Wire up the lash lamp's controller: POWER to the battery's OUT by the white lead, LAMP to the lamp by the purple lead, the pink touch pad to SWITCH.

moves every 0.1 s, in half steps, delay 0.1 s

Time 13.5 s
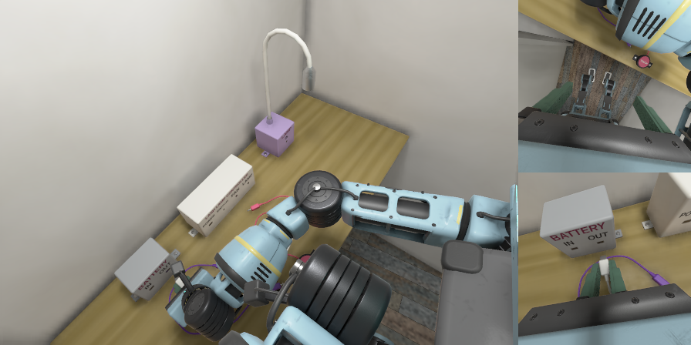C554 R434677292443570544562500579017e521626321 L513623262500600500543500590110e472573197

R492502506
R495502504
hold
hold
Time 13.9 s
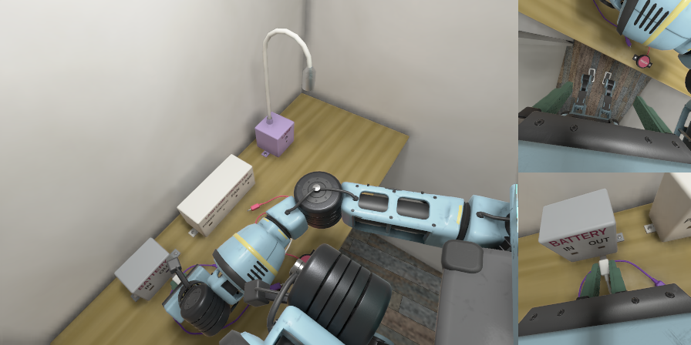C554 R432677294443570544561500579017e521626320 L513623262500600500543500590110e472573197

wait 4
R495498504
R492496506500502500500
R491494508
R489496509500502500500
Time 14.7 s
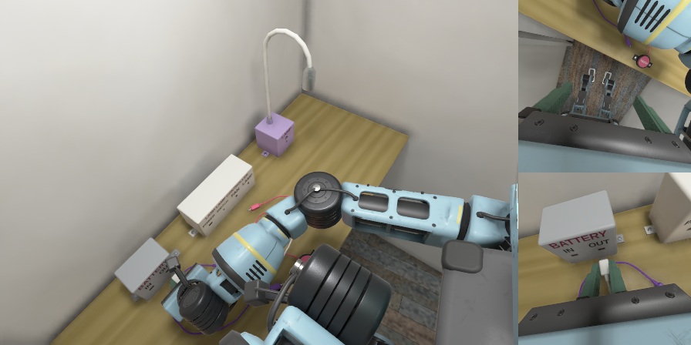C554 R431677295443570544561500579017e521626320 L513623262500600500543500590110e472573197

R488500510
R488502508
R491504508
R491504508
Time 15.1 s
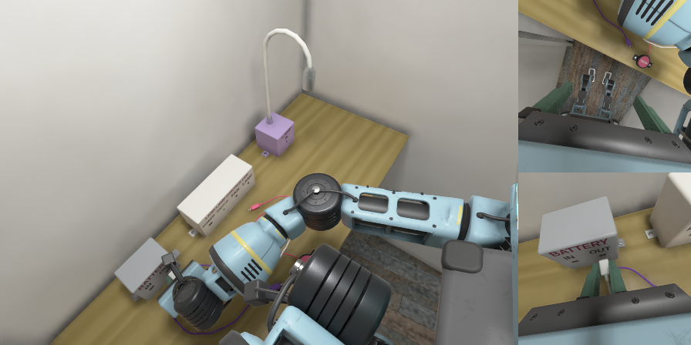C554 R428676297444570544562500578017e521626319 L513623262500600500543500590110e472573197

R488500510501500502500
R483500514503500503500
R479498518504500505500
R477498519505500506500
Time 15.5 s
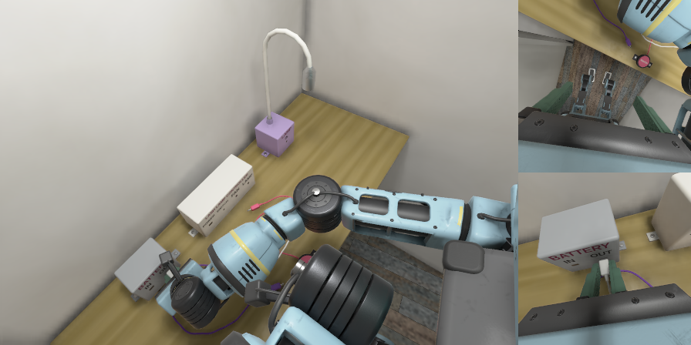C554 R427676298443569545562500578017e520626318 L513623262500600500543500590110e472573197

R479498518
hold
hold
R486498512501500504500
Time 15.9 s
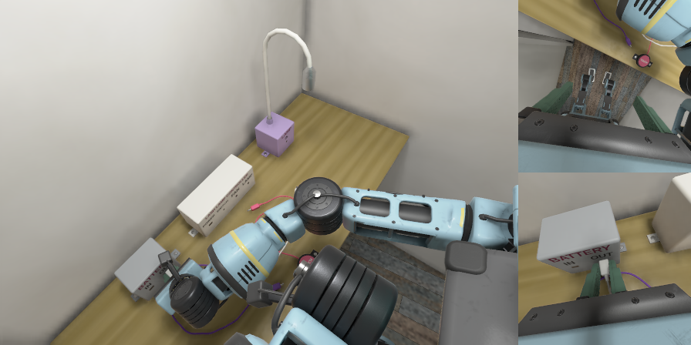C554 R426677299443569545562499578017e520626317 L514623262500600500543500590110e472573197

R495498507498500501500
R498498501499500498500
R502500499
R503500497
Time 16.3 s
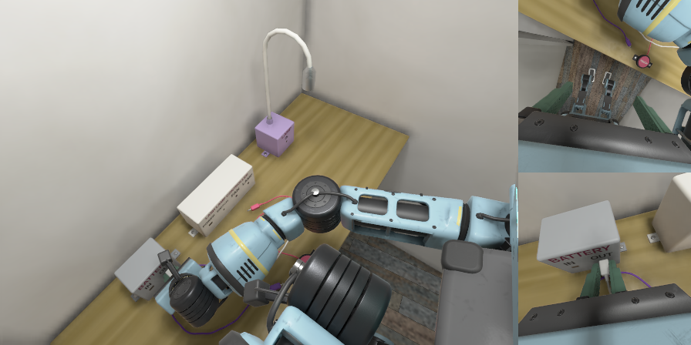C554 R426677299444570545562500579017e520626318 L513623262500600500543500590110e472573197

hold
hold
R503500497499500498519
hold
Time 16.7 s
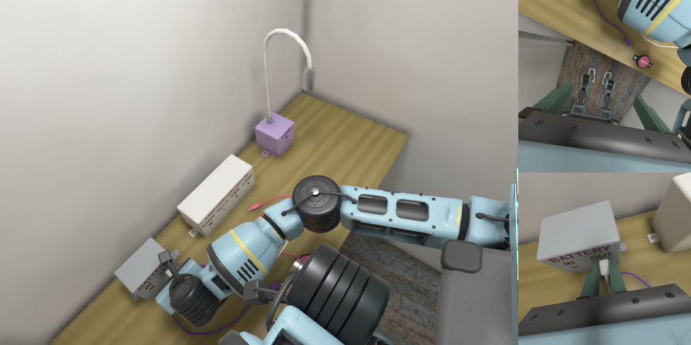C554 R426677299443569545562500579017e520626318 L513623262500600500543500590110e472573197

hold
hold
R502492499
R508482494
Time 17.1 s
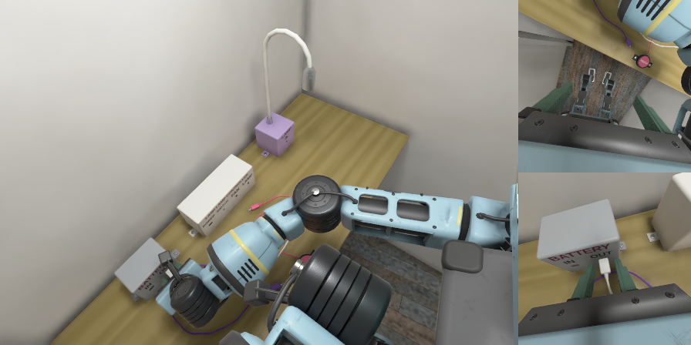C554 R427676298444570544562500579036e520626318 L513623262500600500543500590110e472573197

R518468490500502500500
R528456490e503472519
R541462505497508500500e509472532
R557484533497518497500
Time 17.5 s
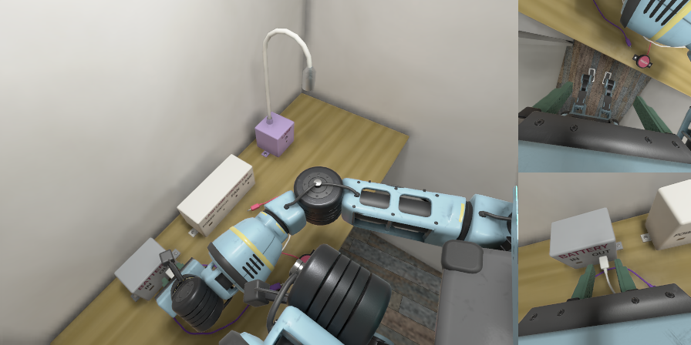C554 R432669296444570545563500578036e521622321 L513623262500600500543500590110e472573197

R574502560495528494500
R590508576494534492500
R598512582494536492500
R601512585492538494500
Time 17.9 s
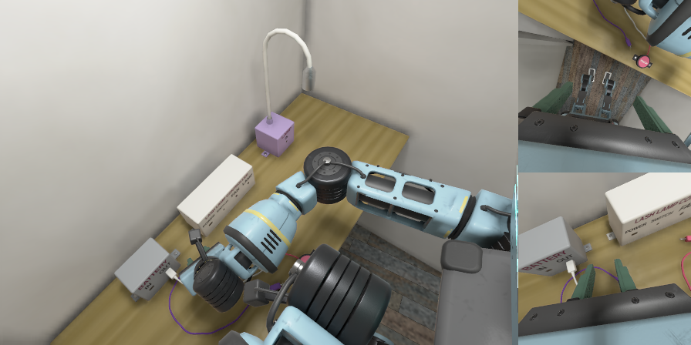C554 R449669309457574552578500563036e527621332 L513623262500600500543500590110e472573197

R601510585492538494500
R602510587492538494500e558500566
R602512584492538494500e563482565
R601510582490538495500e569484562
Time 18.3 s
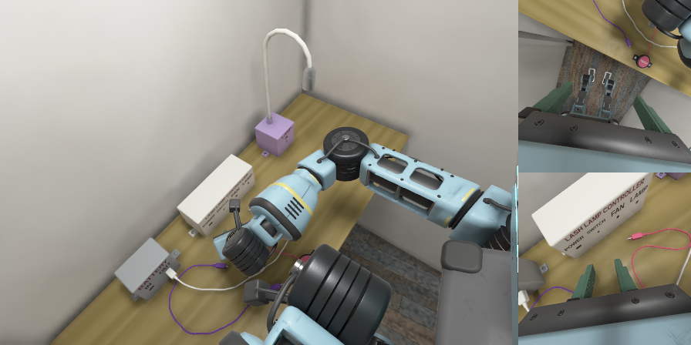C554 R470671327475578557592501539036e539623348 L513623262500600500543500590110e472573197

R601512582490538495500e576498559
R601512585492540496500e585506557
R600510583490538498500e588502551
R601510582490538498500e595500548
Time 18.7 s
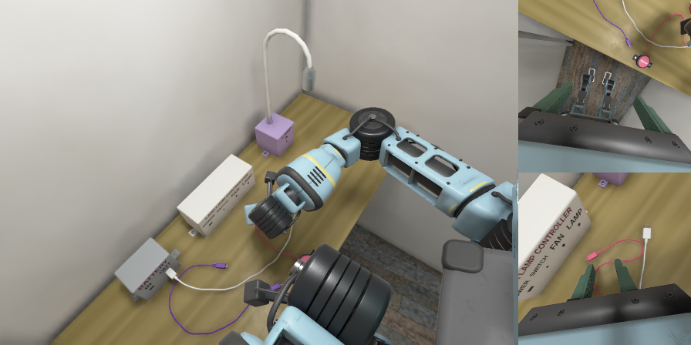C554 R492673345493583556599501512036e555621361 L513623262500600500543500590110e472573197

R594508577492536499500e593500539
R581508568493530501500e581496528
R560512549494522500500
R532514525497512500500
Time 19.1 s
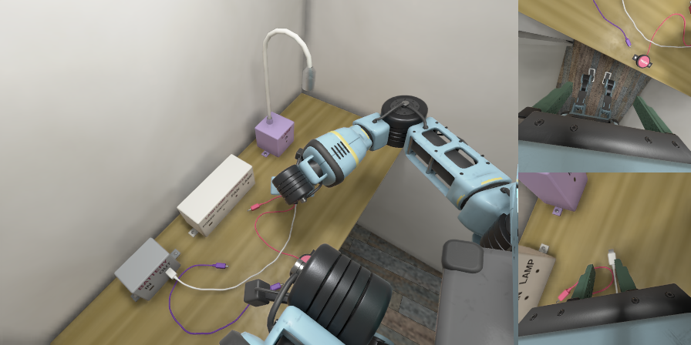C554 R510675360505586551599501490036e575621369 L513623262500600500543500590110e472573197

R511514509
R501512502
R500508500
R500504500
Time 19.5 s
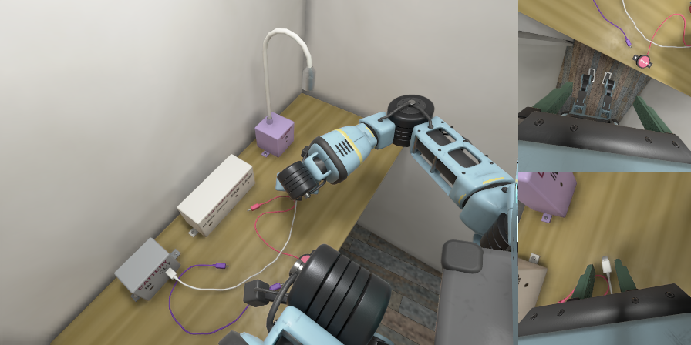C554 R514678363507587549599501484036e579622370 L513623262500600500543500590110e472573197

hold
hold
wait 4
R500512500500502500491
R498522501
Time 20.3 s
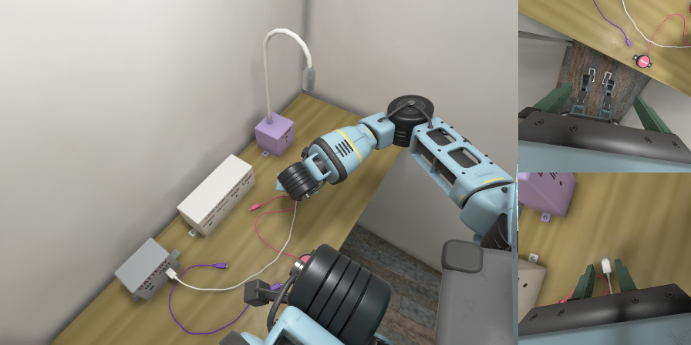C554 R514679363507587549599501484036e579622370 L513623262500600500543500590110e472573197

R498528501
R500526500
R500526500
R500522500
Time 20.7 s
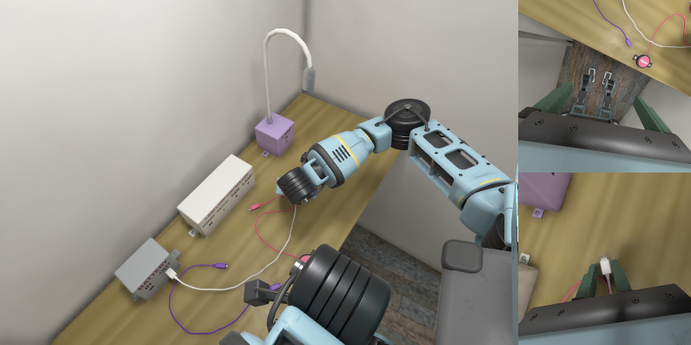C554 R514685363508587549599501484027e579624370 L513623262500600500543500590110e472573197

R500514500
R500510500
hold
hold
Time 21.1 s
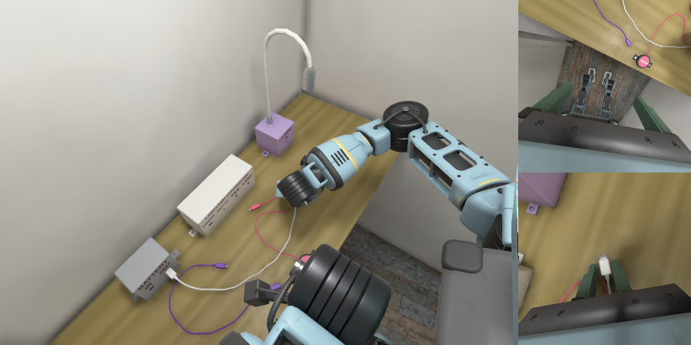C554 R514688363508587549599501484027e579626369 L513623262500600500543500590110e472573197

R500498500500500500473
hold
R500500500
hold
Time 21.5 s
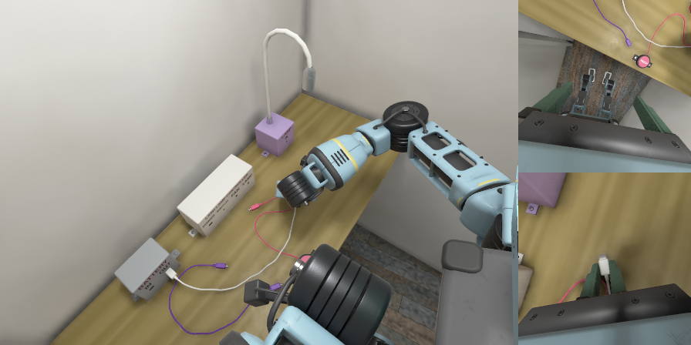C554 R514688363508587549599501484017e579626369 L513623262500600500543500590110e472573197

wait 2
R500488500
R500476500
R497460500500498500500
R490450495500494500500
